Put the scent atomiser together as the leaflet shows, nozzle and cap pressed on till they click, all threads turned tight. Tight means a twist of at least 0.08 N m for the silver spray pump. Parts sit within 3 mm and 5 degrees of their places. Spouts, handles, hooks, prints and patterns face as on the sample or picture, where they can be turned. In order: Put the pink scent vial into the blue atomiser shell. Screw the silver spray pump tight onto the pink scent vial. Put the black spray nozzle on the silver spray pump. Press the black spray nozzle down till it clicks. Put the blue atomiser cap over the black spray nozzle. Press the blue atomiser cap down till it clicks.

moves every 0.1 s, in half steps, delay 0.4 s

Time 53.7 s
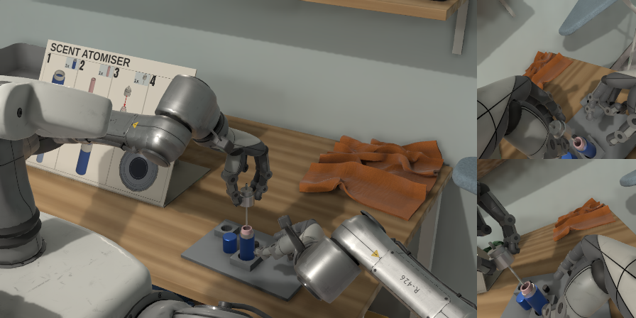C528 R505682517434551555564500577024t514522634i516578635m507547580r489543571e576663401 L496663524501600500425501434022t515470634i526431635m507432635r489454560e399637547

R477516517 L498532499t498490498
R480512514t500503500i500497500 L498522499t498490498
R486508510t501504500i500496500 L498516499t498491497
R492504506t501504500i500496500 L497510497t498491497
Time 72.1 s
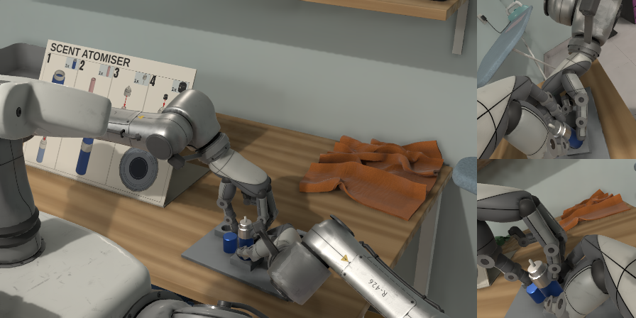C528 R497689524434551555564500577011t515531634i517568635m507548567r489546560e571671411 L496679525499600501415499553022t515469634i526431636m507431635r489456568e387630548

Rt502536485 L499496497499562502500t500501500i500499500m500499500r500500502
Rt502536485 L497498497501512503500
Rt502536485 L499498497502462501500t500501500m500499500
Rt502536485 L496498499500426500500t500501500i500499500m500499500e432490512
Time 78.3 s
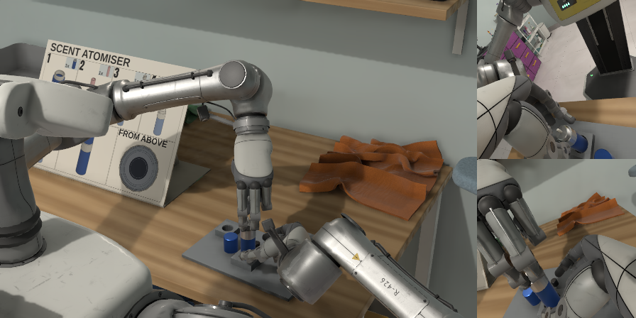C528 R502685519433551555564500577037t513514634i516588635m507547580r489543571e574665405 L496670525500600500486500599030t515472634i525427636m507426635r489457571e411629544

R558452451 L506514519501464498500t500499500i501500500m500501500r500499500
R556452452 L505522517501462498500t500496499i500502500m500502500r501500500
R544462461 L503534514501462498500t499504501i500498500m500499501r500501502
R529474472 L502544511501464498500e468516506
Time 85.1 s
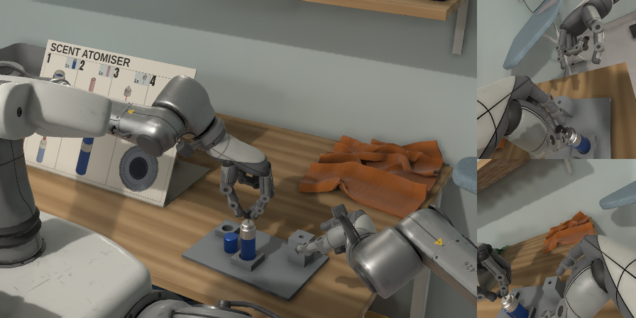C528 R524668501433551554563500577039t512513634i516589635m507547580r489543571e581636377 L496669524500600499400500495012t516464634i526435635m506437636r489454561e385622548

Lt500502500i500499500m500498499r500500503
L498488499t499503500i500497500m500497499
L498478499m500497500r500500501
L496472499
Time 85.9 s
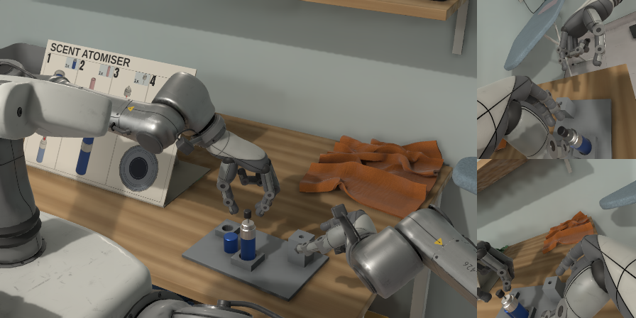C528 R524668501433551555563500577039t512513634i516589635m507547580r489543571e581636377 L496666524500600499400500495031t515473634i526426635m506425635r489457571e385620547

hold
Li500499501
Lt501493500i501487501m500495502r500500502
Lt505470497i503459496m501475504r500501517
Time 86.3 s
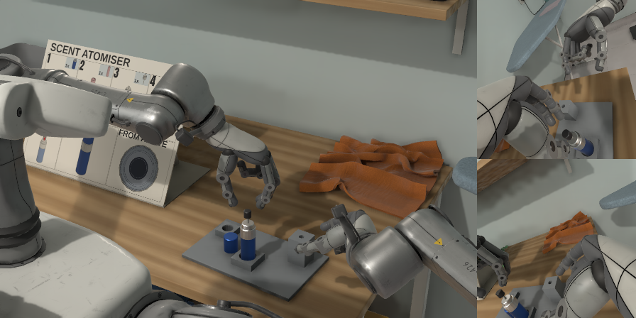C528 R524668501433551554563500577039t512513634i516589635m507547580r489543571e581636377 L496664524500600499400500495032t515473634i526425635m506425635r489457571e385619547

Lt510444485i503435481m500438496r497473551
Lt513435472i502440475m498425481r493418551
Lt511449469i500463478m498439473r493394521
Lt506472479i499486488m498473482r495411484
Lt502490491i500493493m499489490
Lt501496496i500494493m500494494r499487489
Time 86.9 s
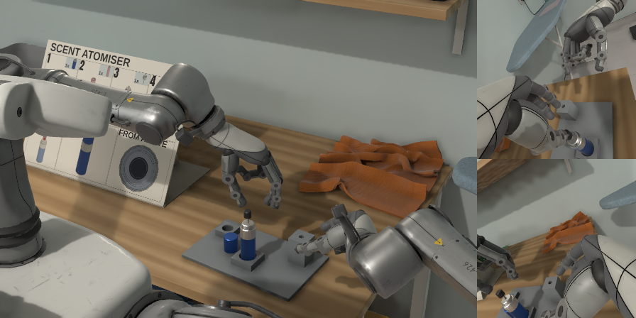C528 R524668501433551554563500577039t512513634i516589635m507547580r489543571e581636377 L496664524500600499400500495042t524424624i529364622m507368634r486433622e385619547

L498500499501500498500r500496496
L506510496501500490500i500498497m500497497
L515522493500502481500
L520534490501502475500
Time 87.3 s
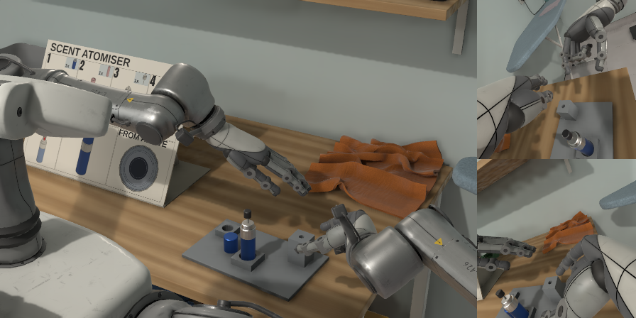C528 R524668501433551554563500577039t512513634i516589635m507547580r489543571e581636377 L496664524500600499400500495039t530397603i529347607m505337613r481345607e385619547

L525540490501504468500
L526542486501504467500
L527542484501504467500
L526542486501504467500
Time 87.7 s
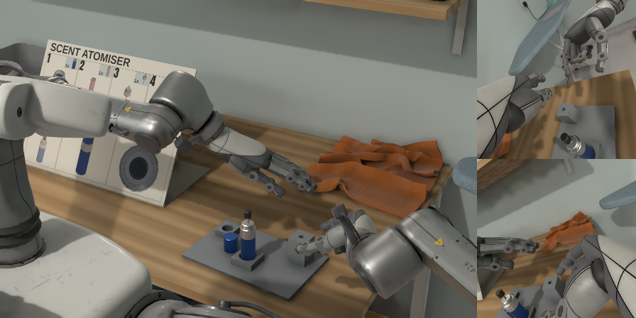C528 R524668501433551554563500577039t512513634i516589635m507547580r489543571e581636377 L500668523512599500401512496039t530395601i529345604m505334610r481343605e383627548

L526544488501504468500
L520542490501502475500
L513540492500500481500
L506536494501500490500
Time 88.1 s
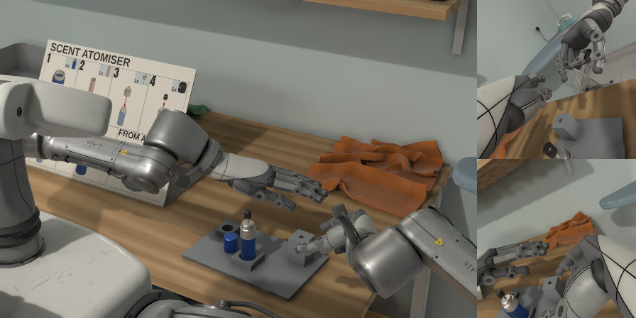C528 R524668501433551554563500577039t512513634i516589635m507547580r489543571e581636377 L507677520536593500407536499039t530395601i529345604m505334610r481343605e381649546

L503528497
L501518498e499508497
L498514499
L497512501
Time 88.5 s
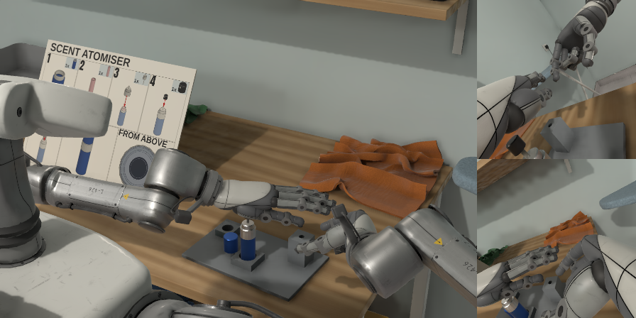C528 R524668501433551554563500577039t512513634i516589635m507547580r489543571e581636377 L511686519548588500412548500039t530395601i529345604m505334610r481343605e380667541

L498512499
L498514499
L498520499
L498524499
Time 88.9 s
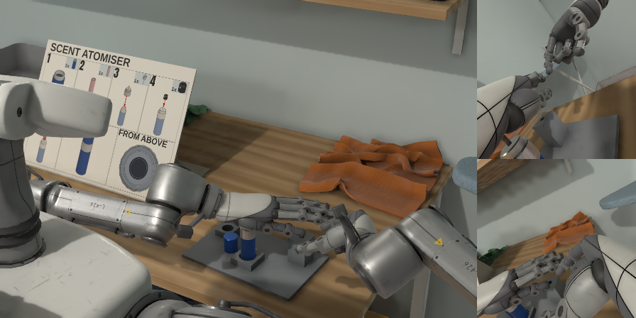C528 R524668501433551554563500577039t512513634i516589635m507547580r489543571e581636377 L512689519548588500412548501039t530395601i529345604m505334610r481343605e380669540

L498528499
L500528500
L500530500496500494500
L500522500
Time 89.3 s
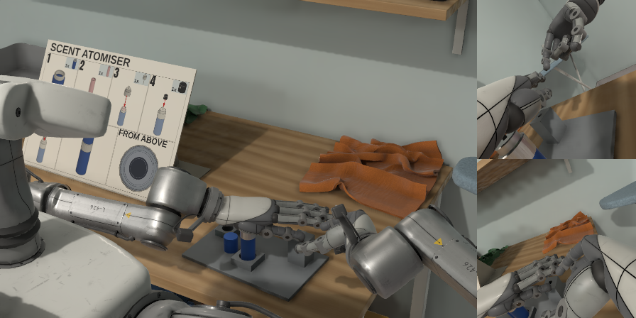C528 R524668501433551555563500577039t512513634i516589635m507547580r489543571e581636378 L511691519547588501412547501039t530395601i529345604m505334610r481343605e380669540

hold
L500522500
hold
L500520500
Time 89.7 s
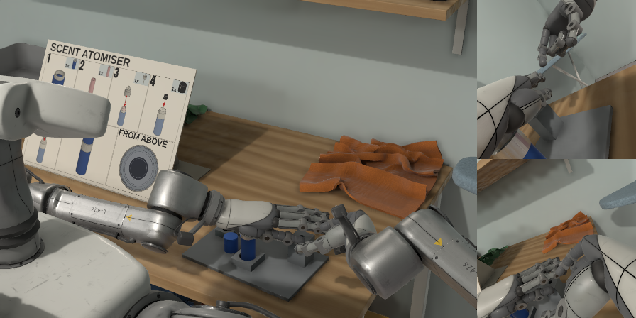C528 R524668501433551555563500577039t512513634i516589635m507547580r489543571e581636378 L511693519546589501411546502039t530395601i529345604m505334610r481343605e380669540

L500506500
L500488500
L500464500
L496446499498500495500
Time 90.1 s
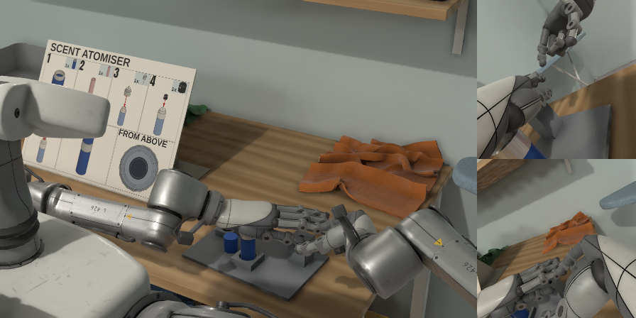C528 R524668501433551555563500577039t512513634i516589635m507547580r489543571e581636378 L511693519545589501411545502039t530395601i529345604m505334610r481343605e380669540

L483442505497496508500
L474446514498492518500
L466450518498492525500
L464452519498492529500
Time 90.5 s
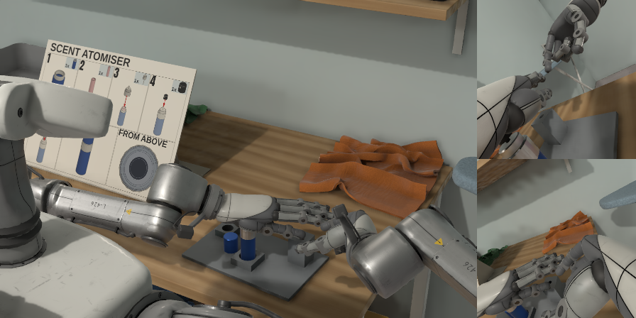C528 R524668502433551554563500577039t512513634i516589635m507547580r489543571e581636378 L511686519547588500412547501039t530395601i529345604m505334610r481343605e380666541

L461452520497490531500
L461454520497490531500
L462454523497490531500
L465456521497490531500
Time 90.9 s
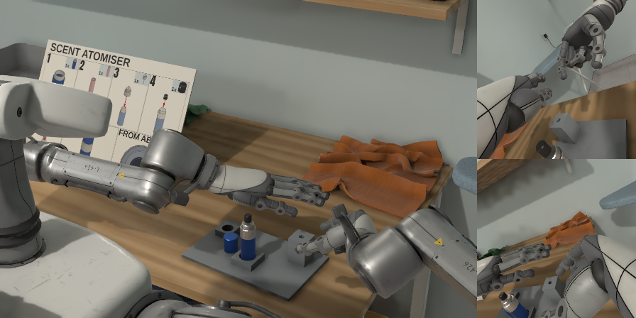C528 R524668501433551554563500577039t512513634i516589635m507547580r489543571e581636377 L504676523531595501405531494039t530395601i529345604m505334610r481343605e379645546

L471464515499492525500
L477474511500494517500
L487486506499498508500
hold
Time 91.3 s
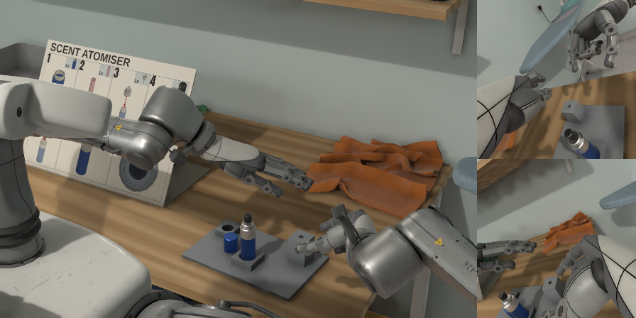C528 R524668501433551555563500577039t512513634i516589635m507547580r489543571e581636377 L495667528508600500401508486039t530395601i529345604m505334610r481343605e380625548

L498498499
hold
Li500500501
Lt498509509i498505506m500508508r500502502
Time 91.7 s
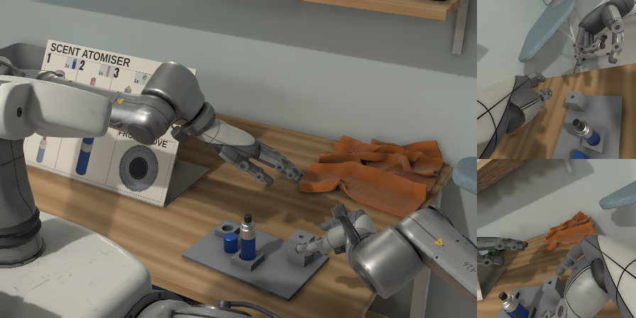C528 R524668501433551554563500577039t512513634i516589635m507547580r489543571e581636377 L492664529501600500401500484039t530395601i529345604m505334610r481343605e380619547

Lt491540529i493518518m499545525r500522516
Lt484577536i490528523m500597511r504577521
Lt481600524i490535523m502604470r507606485
Lt487576507i494528514m503572449r507586449
Lt493548496r504540446
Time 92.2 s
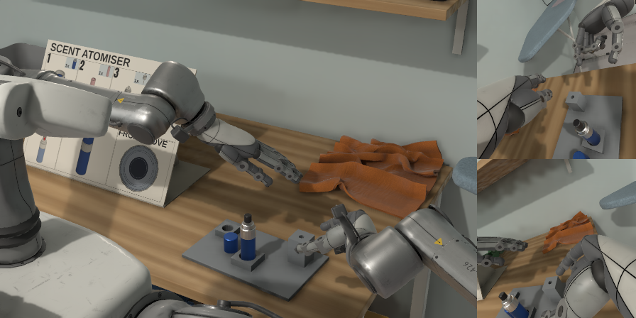C528 R524668501433551554563500577039t512513634i516589635m507547580r489543571e581636377 L492663529501600500401500484041t525415619i524355615m504361629r481356616e380619547

Lm501505486
Li500501501m500501493
Lr500500498
hold
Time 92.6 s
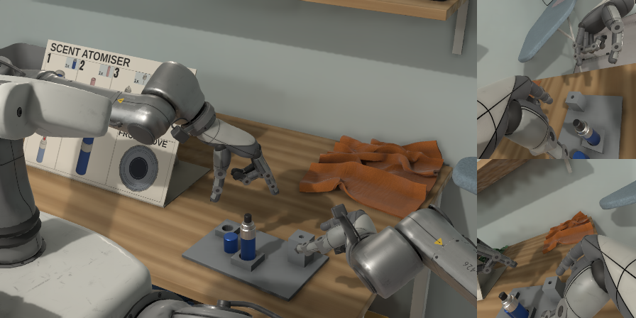C528 R524668501433551554563500577039t512513634i516589635m507547580r489543571e581636377 L492663529501600500401501484066t510502635i516387634m507452587r489456579e380619547

Lt501497500i500506501
L495500502500498500500t501493501i500509501
L491500507500496500500t502491501i500511501
L488502510500494500500t502490500i500510500e492498499
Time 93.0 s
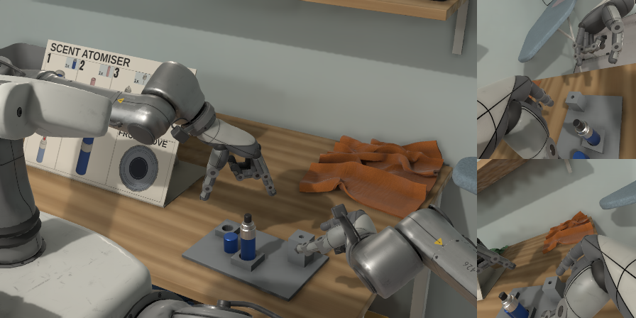C528 R524668501433551554563500577039t512513634i516589635m507547580r489543571e581636377 L492663529501600500401501484073t509510633i516388634m507453581r489457572e380619547

L487506512500494500500t502489500i500510500e490496499
L487514512500492500500t502490500i500511500e492504499
L488522510500492500500t502490500i500511500e491516501
L491528507500492500500t502490500i500511500
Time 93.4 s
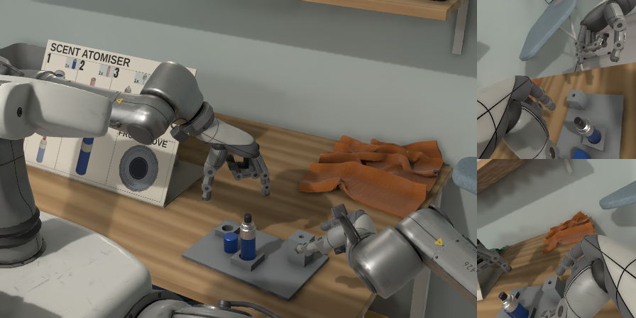C528 R524668501433551554563500577039t512513634i516589635m507547580r489543571e581636377 L491664531500600500402500482058t510500634i516400636m507453580r489457571e379619547

L492532506502494501500t502489500i500510500
L494534504502494501500t502490500i500505500
L495534502500494500500t500502500i500501500
L496532501500494500500t499498500i500506499m500500499r500500499
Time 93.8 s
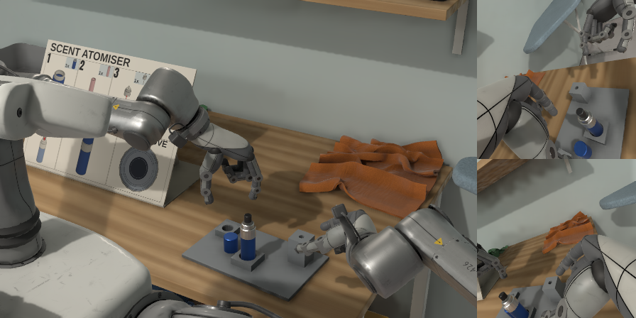C528 R524668501433551554563500577039t512513634i516589635m507547580r489543571e581636377 L489669533500600500403500476039t512488634i517413635m507453580r489457571e377621547

L496532501500496500500t500502500i500502500m500499500r501500500
L498530499500496500500t501497500m500499500
L498526499501496498500t500499500i499500500m500500501
L498522499501496498500t500495499i500505499m500500499r500500499
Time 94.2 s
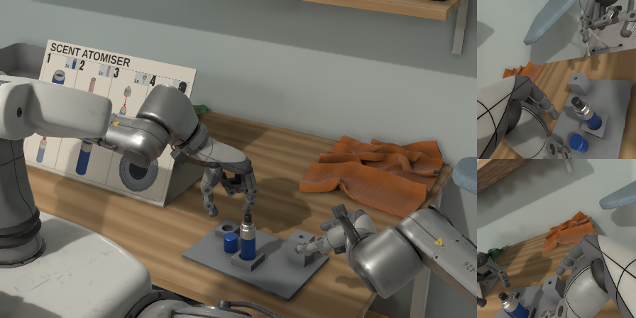C528 R524668501433551554563500577039t512513634i516589635m507547580r489543571e581636377 L488676534500600500404500472031t513483634i517419635m507453580r489457571e377627547

L498518499t501498500i500499500m500501500r499500500
L498512499500498500500t500497500i500502500
L498508499t500500501i500497501m500500501
L498504499
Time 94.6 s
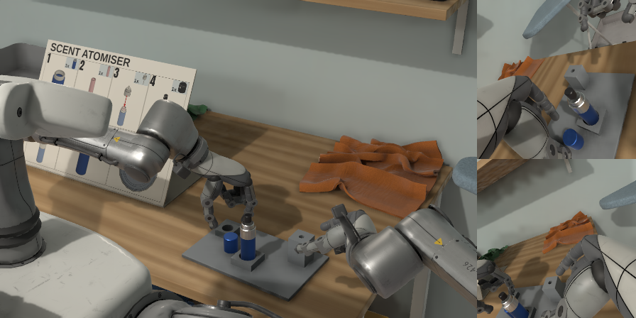C528 R524668501433551554563500577039t512513634i516589635m507547580r489543571e581636377 L488683534500600500405500468025t514479634i516423635m507453580r490457571e377632547

Li500498500
hold
hold
L497508497
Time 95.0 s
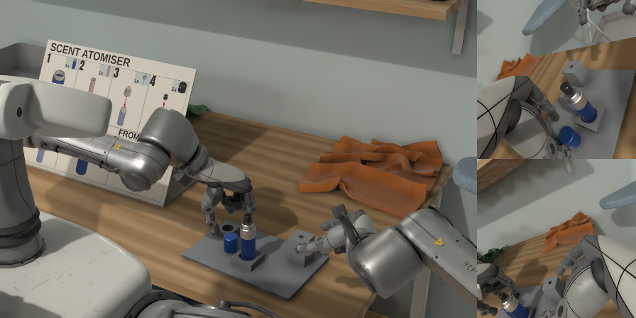C528 R524668501433551554563500577039t512513634i516589635m507547580r489543571e581636377 L488685534500600500405500468025t514478634i516421636m507453580r489457571e377633547

L497518497500498500500
L499524497
L498522499t501497500i500501500
L498520499t501494500i500505500
L498514499t501494500
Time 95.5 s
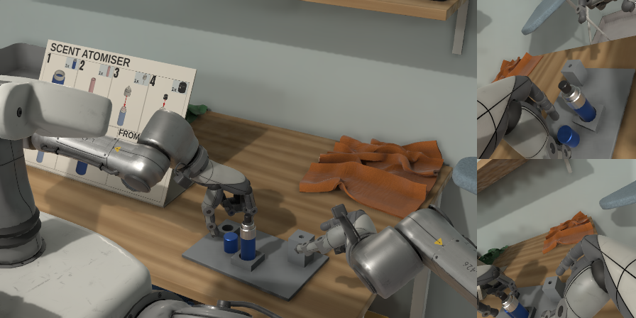C528 R524668501433551554563500577039t512513634i516589635m507547580r489543571e581636377 L488687534500600500406500467026t514479634i517420635m507453581r489457571e377635547

L499506497t501495500i500505500
Lt501495500i500505500
L498500499t501495500i500505500
Lt501495500i500505500
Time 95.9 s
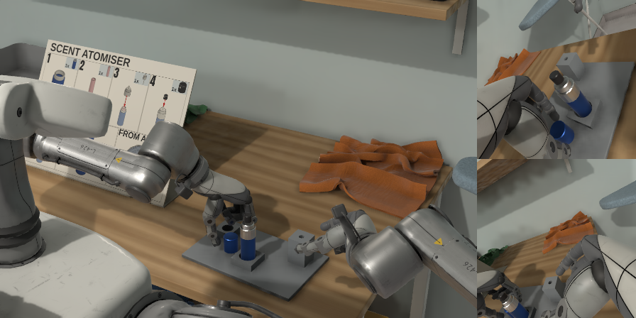C528 R524668501433551554563500577039t512513634i516589635m507547580r489543571e581636377 L488692534500600500406500467018t515473634i517424635m507453580r489457571e377638547

Lt500500499i500501500
Lt501490497i501510497m500500498r500500499
Lt502480493i503521493m500500496r500500497
Lt503472490i504527490
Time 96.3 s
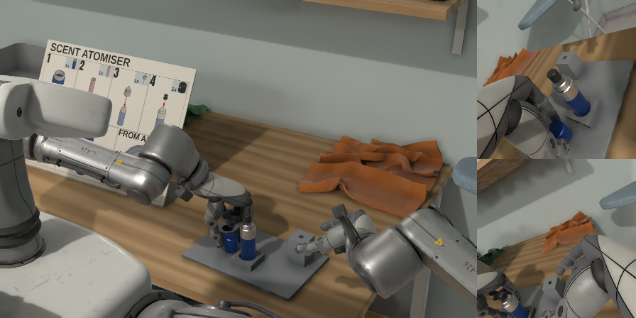C528 R524668501433551554563500577039t512513634i516589635m507547580r489543571e581636377 L488692534500600500406500467013t515469635i517428636m507453581r489457571e377639547

L498494499t503473490m500500497r500500497
L498480499t503473490m500500497r500500497
L498460499500502500500t502473490m500500497r500500497
L499434497500504500500t502474491m500500497r500499497e503448503
L499414496500506500500t502474491i504526490m500500497r500499497
